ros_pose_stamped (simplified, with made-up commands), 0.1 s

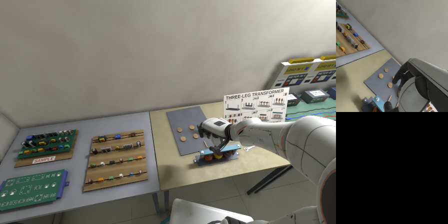R 461 76 199, 3 2 -100, 78 62 4, 37, tips 20 27 165, 21 107 167, 9 62 105, -14 57 94, -30 56 85. Base. Camera 18 174 859, 67 15 -73, 22 -98 0
pose: {position: {x: 0.4615, y: 0.0761, z: 0.1986}, orientation: {x: 0.435, y: 0.900, z: 0.015, w: 0.010}}
gripper: {position: 0.0367}
thumb: {thumb_x: 0.0200, thumb_y: 0.0265, thumb_z: 0.1651}
index: {index_x: 0.0214, index_y: 0.1068, index_z: 0.1667}
middle: {middle_x: 0.0092, middle_y: 0.0624, middle_z: 0.1051}
ring: {ring_x: -0.0138, ring_y: 0.0568, ring_z: 0.0940}
little: {little_x: -0.0303, little_y: 0.0556, little_z: 0.0848}
base: {forward: 0.0000, left: 0.0000, turn_left: 0.000}

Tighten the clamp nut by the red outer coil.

pose: {position: {x: 0.4615, y: 0.0766, z: 0.2082}, orientation: {x: 0.435, y: 0.900, z: 0.014, w: 0.004}}
gripper: {position: 0.0363}
thumb: {thumb_x: 0.0183, thumb_y: 0.0269, thumb_z: 0.1649}
index: {index_x: 0.0214, index_y: 0.1067, index_z: 0.1668}
middle: {middle_x: 0.0091, middle_y: 0.0626, middle_z: 0.1047}
ring: {ring_x: -0.0138, ring_y: 0.0567, ring_z: 0.0939}
little: {little_x: -0.0300, little_y: 0.0557, little_z: 0.0849}
base: {forward: 0.0001, left: -0.0001, turn_left: 0.000}
